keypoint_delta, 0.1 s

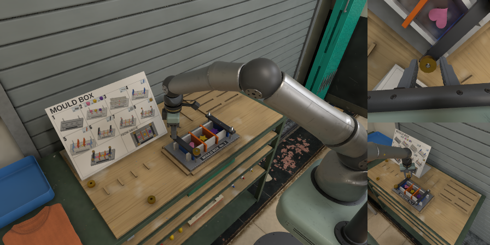R -41 702 772, -1 100 0, -1 0 -100, 38. Camera 807, 0 64 77, 100 0 0

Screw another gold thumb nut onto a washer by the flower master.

R499482495496500500502500500
